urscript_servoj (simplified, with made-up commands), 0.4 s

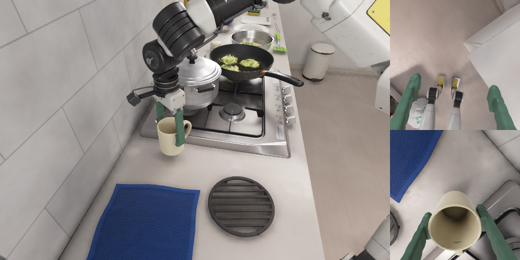R joints -7 134 9 76 -58 40 101, 566 -658 970, 0 0 -100, 13 -99 0, 80. L joints 163 -2 -111 94 -64 38 -172, 513 -18 1035, 0 0 -100, 0 -100 0, 124. Torso joints 347. Camera 791 -181 1456, -40 -62 -67, -84 55 0
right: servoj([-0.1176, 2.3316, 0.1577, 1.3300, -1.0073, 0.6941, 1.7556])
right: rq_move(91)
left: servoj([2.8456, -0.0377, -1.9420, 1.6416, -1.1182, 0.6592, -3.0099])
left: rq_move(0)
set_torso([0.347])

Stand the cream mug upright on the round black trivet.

right: servoj([-0.0937, 2.3247, 0.1714, 1.3779, -1.0208, 0.6682, 1.7945])
right: rq_move(132)
left: servoj([2.8461, -0.0351, -1.9406, 1.6456, -1.1180, 0.6577, -3.0081])
